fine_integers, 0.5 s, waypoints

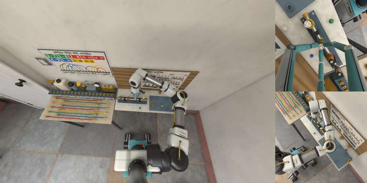R 537 20 105, 0 0 -100, -45 89 0, 16, tips 0 -15 199, 13 7 200, -12 7 200. Base. Camera 125 -3 981, 47 1 -88, 1 -100 0
53688,2028,10480,7255,-30531,20,1616,0,-1536,19945,1280,677,19962,-1189,659,19963,0,0,0

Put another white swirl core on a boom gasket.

53821,2273,10114,7273,-30582,-56,173,0,-1122,19837,685,380,19768,-673,308,19770,1,11,-2
